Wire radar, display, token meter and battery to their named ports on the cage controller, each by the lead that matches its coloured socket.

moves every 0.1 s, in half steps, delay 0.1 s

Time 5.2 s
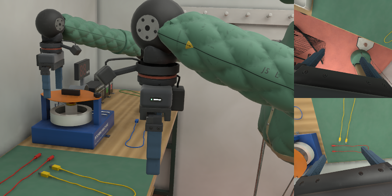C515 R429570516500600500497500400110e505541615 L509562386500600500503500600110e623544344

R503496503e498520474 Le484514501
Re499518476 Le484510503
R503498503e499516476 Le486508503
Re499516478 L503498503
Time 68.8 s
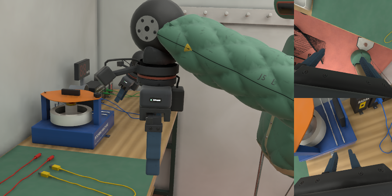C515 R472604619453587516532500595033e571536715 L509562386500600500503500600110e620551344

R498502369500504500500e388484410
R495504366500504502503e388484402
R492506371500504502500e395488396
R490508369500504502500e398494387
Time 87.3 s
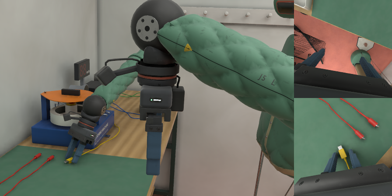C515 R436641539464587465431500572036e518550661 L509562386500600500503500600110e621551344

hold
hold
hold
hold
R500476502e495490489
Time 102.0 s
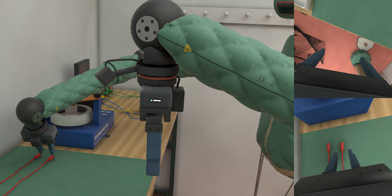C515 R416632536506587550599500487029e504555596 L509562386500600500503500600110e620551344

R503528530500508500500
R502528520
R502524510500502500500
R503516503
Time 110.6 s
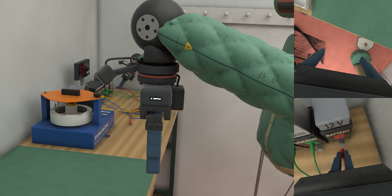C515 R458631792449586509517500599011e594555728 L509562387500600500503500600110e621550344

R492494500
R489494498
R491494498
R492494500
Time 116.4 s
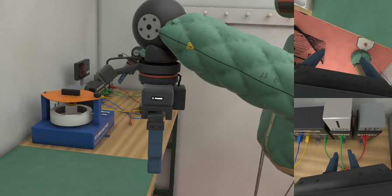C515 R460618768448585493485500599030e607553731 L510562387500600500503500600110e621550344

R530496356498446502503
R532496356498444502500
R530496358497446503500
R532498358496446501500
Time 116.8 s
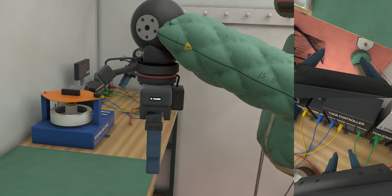C515 R465618739453584474450499586033e615554733 L509562387500600500503500600110e621550344

R533500362498446500503
R532502358498444500500e478494495
R533508360496444501500e468492493
R533510360496446501500e461492492
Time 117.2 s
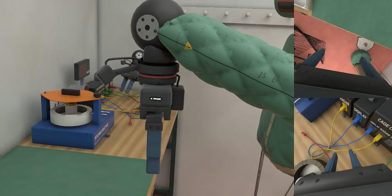C515 R472618710466584457421499561036e616554733 L509562387500600500503500600110e621550344

R534516366496446501503
R536522363498444498500
R535528370498446498500
R530526383498452500500
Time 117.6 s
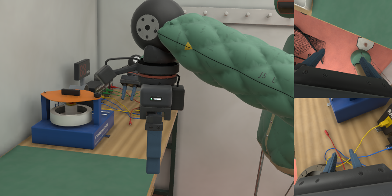C515 R478622681485583446403500526039e609553732 L509562386500600500503500600110e620550344

R529526397496458501500e443498484
R523518425498470498500
R516510451498478498500
R507504478
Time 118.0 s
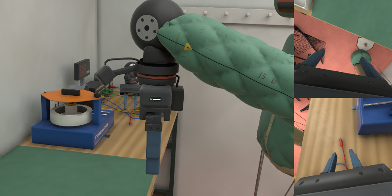C515 R484628658504582443400500494039e599553729 L509562386500600500503500600110e621550344

R503500493
hold
hold
R502498502
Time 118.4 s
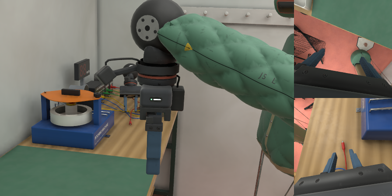C515 R484629656505582443400500491039e598554729 L509562386500600500503500600110e621550344

hold
R502498502
R503500503
hold
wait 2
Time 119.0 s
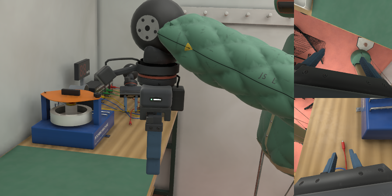C515 R485629657505582443400500491039e598554729 L509562386500600500503500600110e621550344

R502504491500500502497
R502512479500502502500
R503520469500504500495
R502524465500504500491
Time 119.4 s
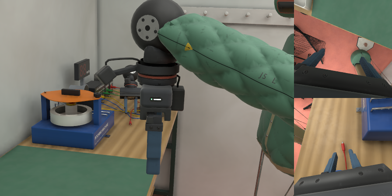C515 R485632653504582443400500492030e597554729 L509562386500600500503500600110e621550344

R503528467500504500500
R503528475
R503526485500502500500
R503522495e482502492
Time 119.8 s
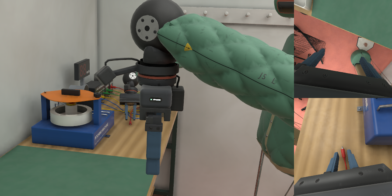C515 R485638647503582443400500494027e594556728 L509562386500600500503500600110e621550344

R502512500e484496493
R502506502
hold
hold
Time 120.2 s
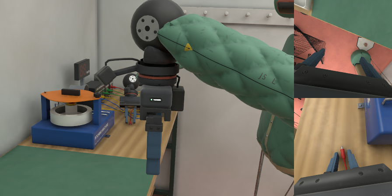C515 R485640647503582443400500495027e594555727 L509562386500600500503500600110e621551344

R502498500500500500473
hold
hold
hold
hold
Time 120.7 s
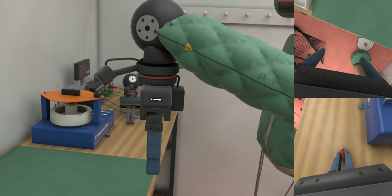C515 R485640647503582443400500495011e593555727 L509562386500600500503500600110e621550344

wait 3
R502476502
R499454506500504500500
R492438528500516500500
R485436552498532500500
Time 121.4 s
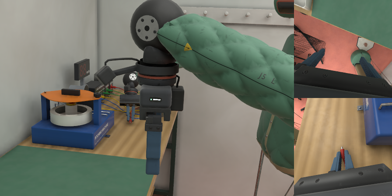C515 R484635648502582443400500497011e597554729 L509562386500600500503500600110e621550344

R479450574498544500500
R472468588498550500500
R468478597498554500500
R468484599500556502500e539496508
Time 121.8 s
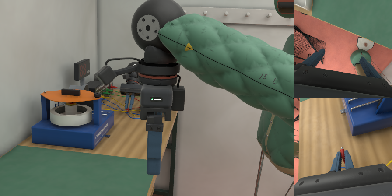C515 R479626664484581444404501528011e608554732 L510562386500600500503500600110e621550344

R468484599500558502500
R470482597500556502500
R470486599500554500500
R469486601500556500500
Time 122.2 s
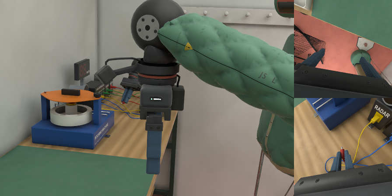C515 R473623682465581453420500561011e615554733 L509562386500600500503500600110e621550344

R470490599500554502500
R471494601500554502500
R470498599500554502500
R468502599500556502500
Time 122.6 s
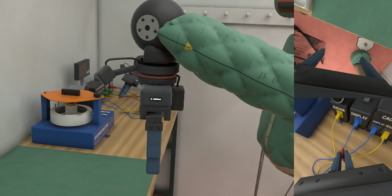C515 R467622704449581470450501587011e619555734 L509562387500600500503500600110e621550344

R468508597502556500500e474490495 Le492492502
R468516597502556500500e464488494
R462522596502556500500e451490490
R455530592502554500500e433492486
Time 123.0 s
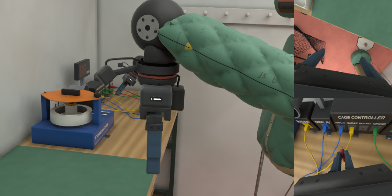C515 R460624724441581492488501599011e616554733 L509562387500600500503500600110e620550344

R445528565502538502500e418490481
R441522540502520502500
R456512516
R479504505500502500500
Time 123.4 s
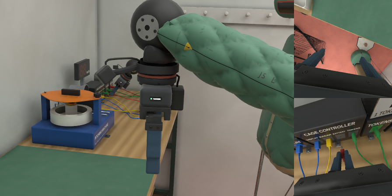C515 R449630739441580509516500599011e604552731 L509562387500600500503500600110e620550344

R494498499
hold
hold
hold
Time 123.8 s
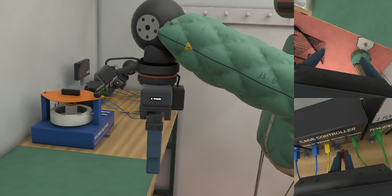C515 R446631740441580510517500599011e600552730 L510562387500600500503500600110e621551344

hold
hold
R502496498
hold
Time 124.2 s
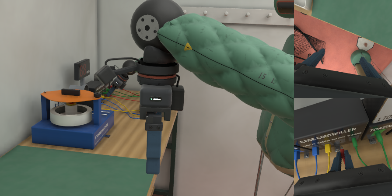C515 R445631740441580510517500599011e600552730 L509562387500600500503500600110e621551344

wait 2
R500496500
R494496499
R492496500
R490496500
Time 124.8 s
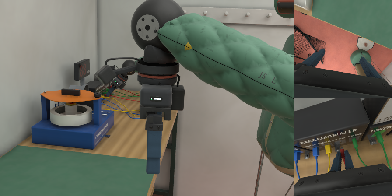C515 R444631740441580510517500599011e599552729 L509562387500600500503500600110e621551344

R490496500
R490494500
R492496502
R492496502
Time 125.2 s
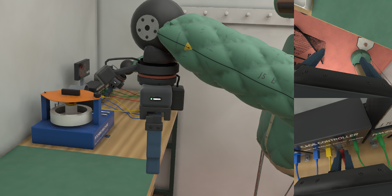C515 R442631740441580510517500599011e596552728 L509562387500600500503500600110e621551344

R492496500
R490496500
R490496502
R488496503
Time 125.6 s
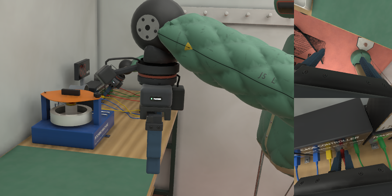C515 R440631741442581510517501599011e595552728 L510562387500600500503500600110e621551344

R486496503
R482496504
R480496504
R479496505
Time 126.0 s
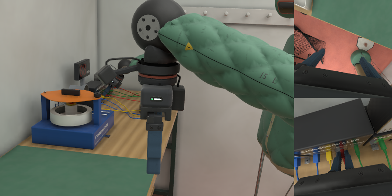C515 R439631741443581509517501599011e593552727 L510562386500600500503500600110e620550344

R502498500500500500500
R502496500500500502500
hold
R500496498500500502500
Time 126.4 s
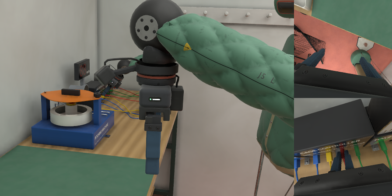C515 R439631741443581510517500599011e592552727 L509562387500600500503500600110e620550344

hold
hold
R502496498500500502500
R505496497
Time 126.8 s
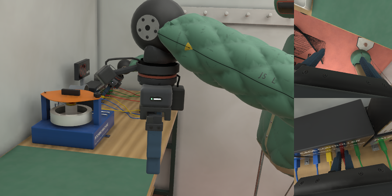C515 R439631741442581510517500599011e593552727 L509562387500600500503500600110e620551344

hold
hold
hold
R504494499500500500500
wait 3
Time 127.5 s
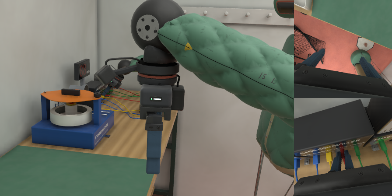C515 R439631741442581510517500598011e593552727 L509562386500600500503500600110e621551344

R504494499500500500516
hold
hold
hold
R506492499
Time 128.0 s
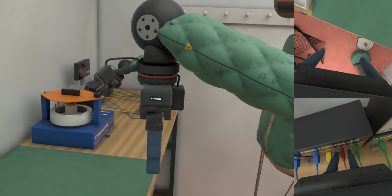C515 R439630741442581510517500598027e594552727 L510562387500600500503500600110e621551344

R520478496
R537456492500500500504
R556432492
R569414489500500500513
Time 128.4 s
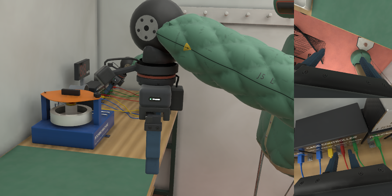C515 R444625740442581510517500598031e598552729 L509562387500600500503500600110e621551344

R581408486
R583410486500500500511
R577422487
R565436488500498500505
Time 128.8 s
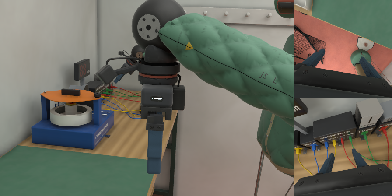C515 R460606737441580511518500598055e617552733 L510562386500600500503500600110e621551344

R547454492
R530468496
R514486497
hold
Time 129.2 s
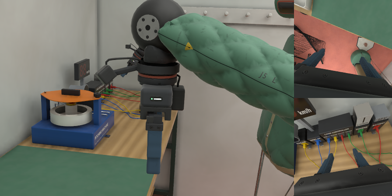C515 R469598736441580510517500599060e628555735 L509562387500600500503500600110e620550344

hold
R502496500
hold
hold
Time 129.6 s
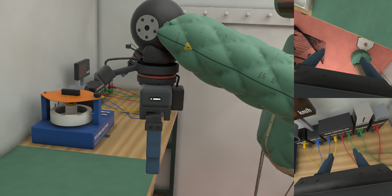C515 R469598736441580510517500599060e628554735 L509562387500600500503500600110e620550344

hold
hold
hold
hold
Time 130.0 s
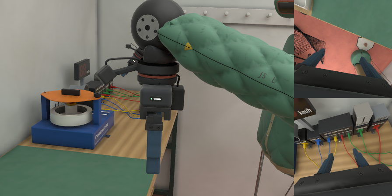C515 R469598736441580510517500599060e628554735 L509562387500600500503500600110e620550344

done
